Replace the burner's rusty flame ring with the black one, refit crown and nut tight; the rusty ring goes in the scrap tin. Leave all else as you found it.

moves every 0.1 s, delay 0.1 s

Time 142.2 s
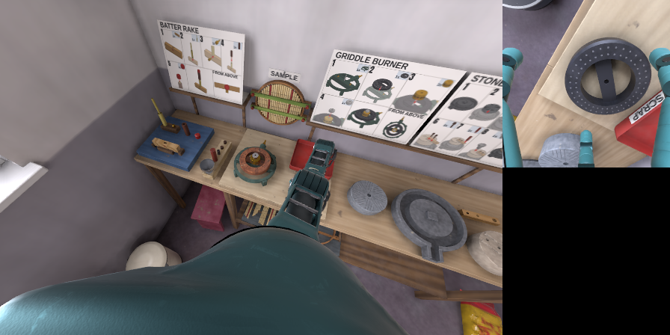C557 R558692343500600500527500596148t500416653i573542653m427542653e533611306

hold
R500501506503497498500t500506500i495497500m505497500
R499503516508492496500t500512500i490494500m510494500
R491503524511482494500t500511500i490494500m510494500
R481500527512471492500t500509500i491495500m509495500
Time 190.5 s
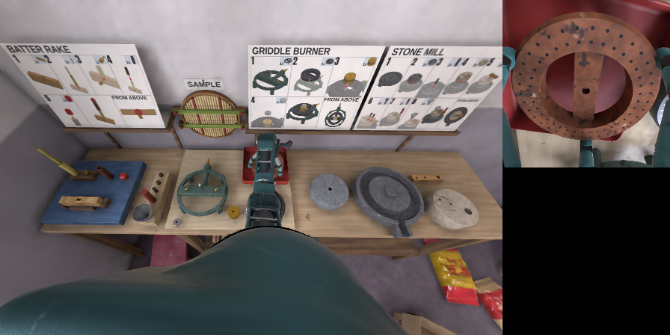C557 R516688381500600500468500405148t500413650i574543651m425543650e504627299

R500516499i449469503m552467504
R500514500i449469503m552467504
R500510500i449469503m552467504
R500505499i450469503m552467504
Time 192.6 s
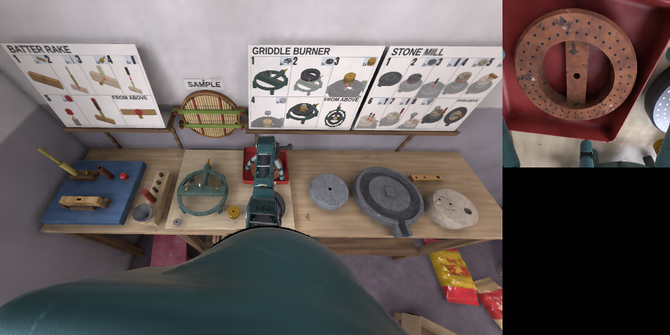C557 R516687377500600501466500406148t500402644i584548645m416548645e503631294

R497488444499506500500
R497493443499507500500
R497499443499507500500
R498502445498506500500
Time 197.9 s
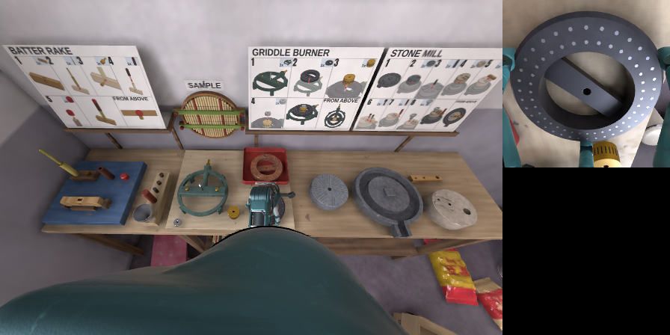C557 R513700330500600499447499415148t500414651i576544650m425543650e499647250

R500464501e500477502
R500467500e500477502
R500470500e500478501
R500475499e500478501
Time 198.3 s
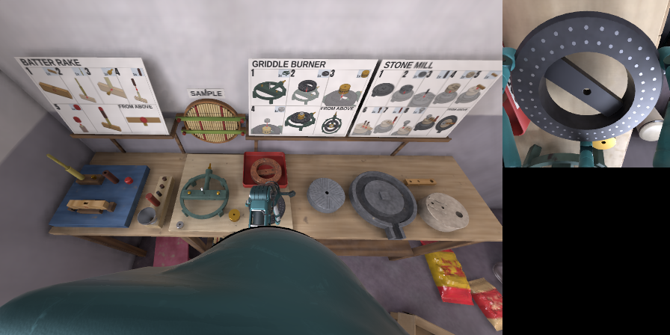C557 R513697331500600500447500415148t500414651i576544650m425543650e499647250

R500478500e500478500
R500486499e500482500
hold
hold
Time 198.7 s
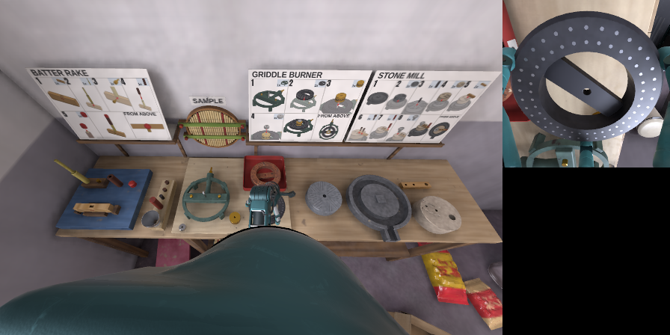C557 R513699331500600500447500415148t500414651i576544650m425543650e499647250

hold
hold
R498495501500501500500
R489493502500503500500
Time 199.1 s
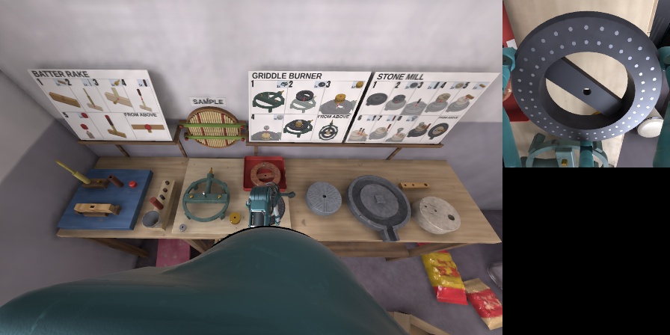C557 R513699331500600500447499415148t500414651i576544650m425543650e499647250

R478490504501505500500
R463487506500509500500i444469504m554469503
R452484509500514500500i444469504
R445483511500518500500i444469504
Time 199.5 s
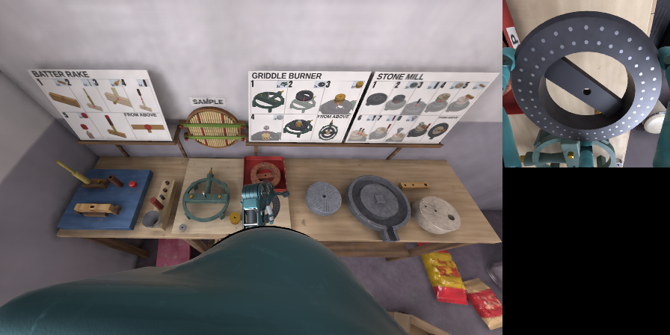C557 R505697332500600500441500419148t500414651i576544650m425543650e498647252

R444483511500521500500i444470504
R444483511500522501500i444470504
R444484511500523501500i444470504
R443485511500524501500i444470504
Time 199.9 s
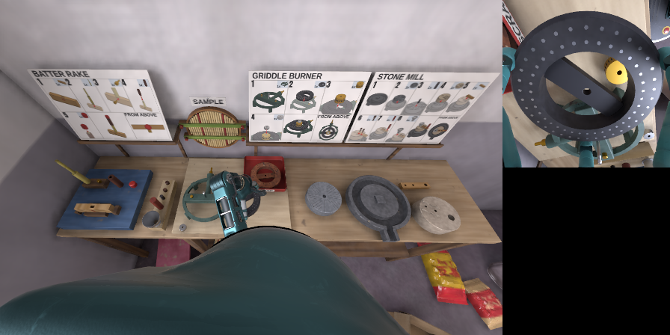C557 R483692337500600500421500439148t500414651i576544650m425543650e491644264

R443485511500523500500i444470504
R445486511499521500500i444470504
R447488511499518501500i444470504
R453490509500515501500i444470504
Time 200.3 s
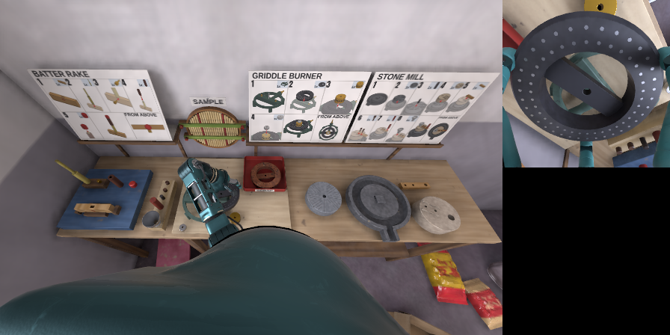C557 R460688342501600500405501468148t500414651i576544650m425543650e477636280

R461493507500511501500i444470504
R473498505500507501500i444470504
R483501503500504501500i444470504
R493500501i444470504
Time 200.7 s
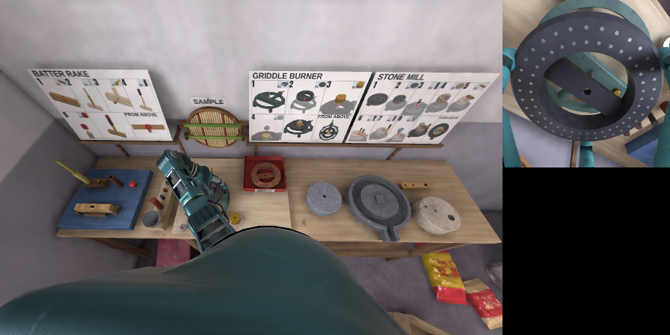C557 R444687345500600500401500485148t500414651i576544650m425543650e466626290

Ri444470504
Ri444470504
Ri444470504
R500496499i444470504
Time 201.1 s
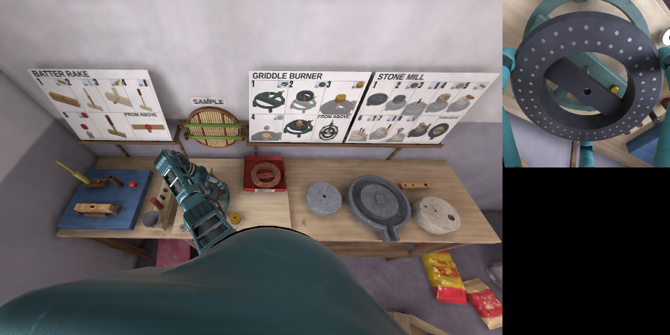C557 R442688346500600500401500487148t500414651i576544650m425543650e464625291

Ri444470504
R500497499i444470504
R500500499i444470504
R500503499t500537505i444470504m555469503
R500503499i444470504
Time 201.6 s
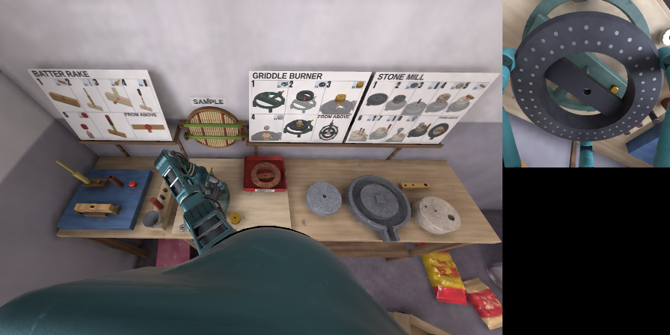C557 R442689346500600500401500487148t500414651i576544650m425543650e464625291

R500502499i444470504
R500502500i444470504
R500501500i444470504
Ri444470504
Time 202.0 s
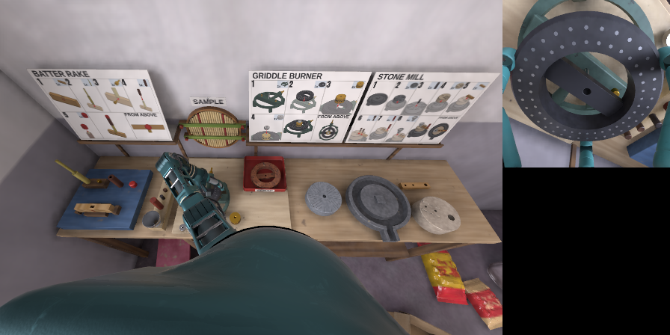C557 R441692346500600500401500486148t500414651i576544650m425543650e464624291

R501496499i443470504
Ri443470504
Ri443470504
R500500499i443471504
R500508499i443471504
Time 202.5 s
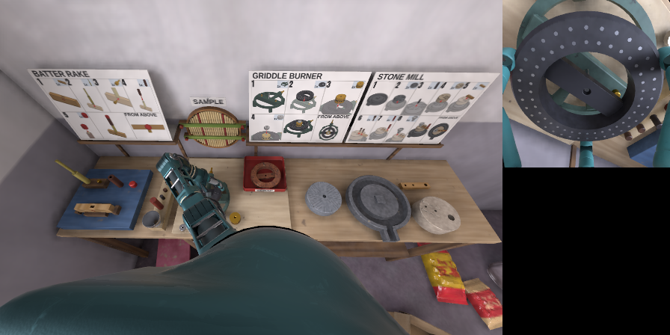C557 R442692346500600500401500486148t500414651i576544650m425543650e464624291

R500515499i443471504
R500517500i443471504m555469503
R500514500i443471504m555469503
R500509499i443471504m555469503
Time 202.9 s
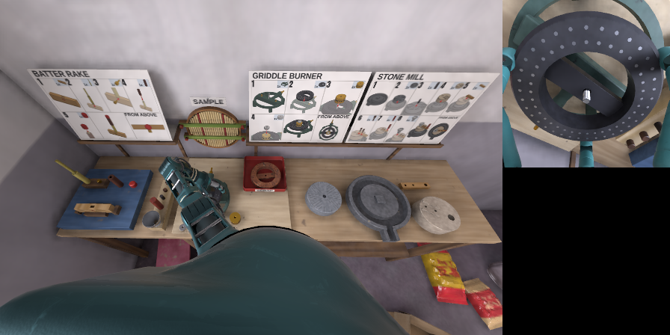C557 R442699346500600500401500486148t500414651i576544650m425543650e462622293

R500506499i443471504
R500505499i443471504
R500502500i443471504
R500499500i443471504
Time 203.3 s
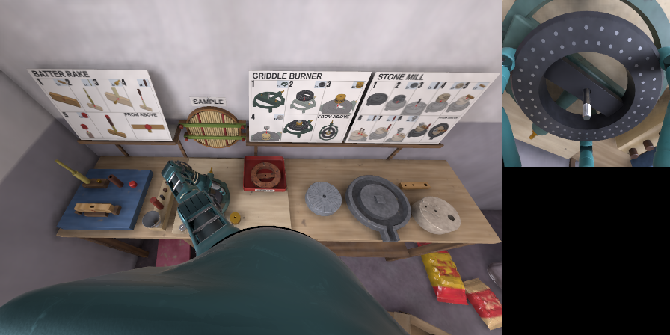C557 R442704346500600500401500486148t500414651i576544650m425543650e461620295

Ri443471504
R500499500500500500500i443471504
Ri443471504
Rt499537506i443471504
R500502500t500518505i471485508m528484507
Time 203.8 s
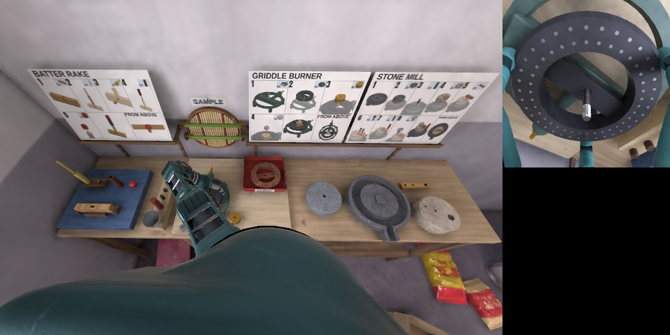C557 R441704346500600500401500486148t500414650i576544650m425543650e460619296

R500501500t500500499i500500501m500500501
Rt500499500i501500500m499500500
R501500500t500499500i500500499m499500500
R500499500t500499501i500500499m500500501
